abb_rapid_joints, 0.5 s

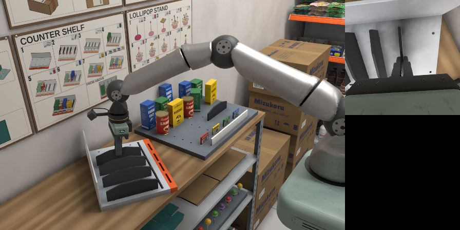R joints -2 64 38 62 -34 59 -22, 685 250 59, 5 10 -99, 85 -52 -1, 5. Torso joints 578. Base. Camera -77 885 688, 56 -69 -45, -79 -61 -3
MoveAbsJ [-2.0,64.3,37.5,61.9,-34.1,59.0,-21.5], vmax, fine, tool0;
g_MoveTo 5.0;
Set_torso [578.3];
Set_base [0.0,0.0,0.0];

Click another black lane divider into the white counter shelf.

MoveAbsJ [-1.8,64.5,37.8,61.7,-33.7,59.2,-21.9], vmax, fine, tool0;
g_MoveTo 20.7;
